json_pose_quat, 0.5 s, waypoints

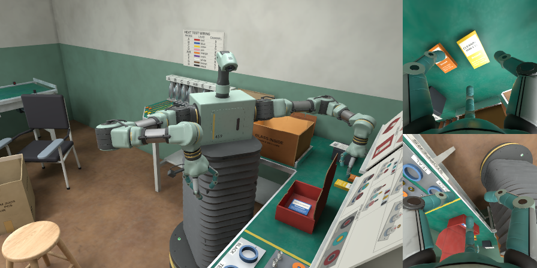R 391 -220 190, 3 20 -98, -89 44 7, 60, tips 0 -38 140, 33 19 139, -33 19 140. L 328 567 95, 0 0 -100, 50 -86 0, 101, tips 0 58 147, 51 -29 147, -51 -29 147. Base. Camera 1185 -495 801, -86 29 -41, 32 95 1
{"right": {"position": [0.391, -0.220, 0.190], "rotation": [0.065, -0.522, 0.847, 0.080], "gripper": 0.060, "thumb": [0.000, -0.038, 0.140], "index": [0.033, 0.019, 0.139], "middle": [-0.033, 0.019, 0.140]}, "left": {"position": [0.328, 0.567, 0.095], "rotation": [0.000, 0.965, 0.261, -0.001], "gripper": 0.101, "thumb": [0.000, 0.058, 0.147], "index": [0.051, -0.029, 0.147], "middle": [-0.051, -0.029, 0.147]}, "base": [0.000, 0.000, 0.000]}

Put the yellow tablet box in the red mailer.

{"right": {"index": [0.032, 0.019, 0.139], "middle": [-0.033, 0.020, 0.140]}, "left": {"position": [0.328, 0.568, 0.015], "rotation": [0.000, 0.967, 0.255, -0.002], "middle": [-0.050, -0.029, 0.147]}}
